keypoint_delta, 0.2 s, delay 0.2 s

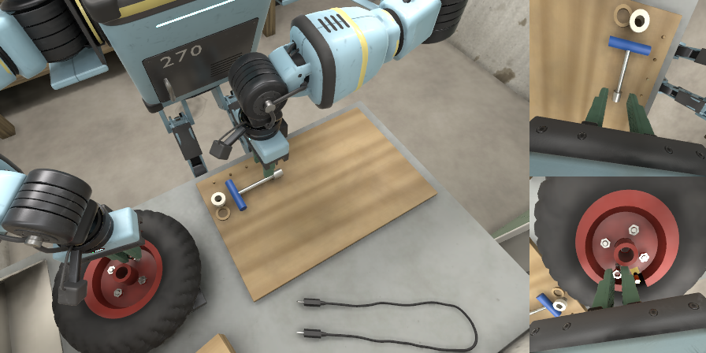R -258 524 141, 2 100 0, -96 2 -29, 12. L -20 519 319, 0 100 -1, -48 1 88, 30. Base. Camera 620, -3 87 49, 100 3 0

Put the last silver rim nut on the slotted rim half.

R500505500488501496511500503 L499500500501500500501500500 B500500500
